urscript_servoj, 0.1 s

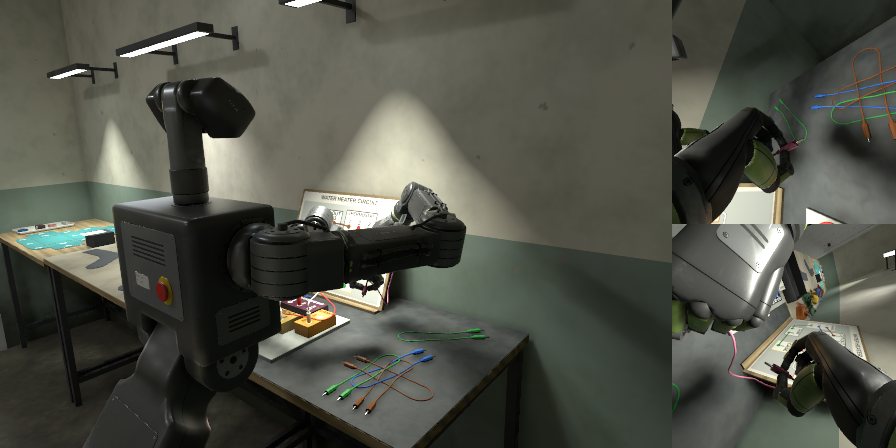R joints 87 21 -79 66 109 -61 -74, 604 -4 205, 39 13 -91, -26 96 2, 1, tips 19 35 106, 20 55 108, 7 45 63, -10 43 56, -22 42 51. L joints 53 13 -52 109 39 -87 3, 472 -36 148, 24 10 -97, -50 87 -3, 0, tips 17 -35 106, 18 -55 109, 6 -45 63, -10 -42 56, -22 -42 51. Torso joints 406. Base. Camera -388 -733 564, 72 66 -21, 67 -74 -4
servoj([1.5164, 0.3669, -1.3806, 1.1528, 1.9035, -1.0612, -1.2957]) # right
rq_move(253) # right
set_thumb([0.019, 0.035, 0.106]) # right
set_index([0.020, 0.055, 0.108]) # right
set_middle([0.007, 0.045, 0.063]) # right
set_ring([-0.010, 0.043, 0.056]) # right
set_little([-0.022, 0.042, 0.051]) # right
servoj([0.9177, 0.2342, -0.9017, 1.9069, 0.6760, -1.5155, 0.0486]) # left
rq_move(255) # left
set_thumb([0.017, -0.035, 0.106]) # left
set_index([0.018, -0.055, 0.109]) # left
set_middle([0.006, -0.045, 0.063]) # left
set_ring([-0.010, -0.042, 0.056]) # left
set_little([-0.022, -0.042, 0.051]) # left
set_torso([0.406])
set_base([0.000, 0.000, 0.0000])

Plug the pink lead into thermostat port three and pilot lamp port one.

servoj([1.5161, 0.3671, -1.3810, 1.1532, 1.9033, -1.0612, -1.2942]) # right
rq_move(255) # right
set_thumb([0.019, 0.043, 0.101]) # right
set_index([0.021, 0.047, 0.103]) # right
set_ring([-0.010, 0.042, 0.056]) # right
servoj([0.9170, 0.2343, -0.9003, 1.9053, 0.6777, -1.5147, 0.0475]) # left
set_thumb([0.018, -0.044, 0.102]) # left
set_index([0.020, -0.046, 0.103]) # left
set_ring([-0.011, -0.042, 0.056]) # left
set_little([-0.021, -0.041, 0.051]) # left
set_base([0.000, 0.000, 0.0001])
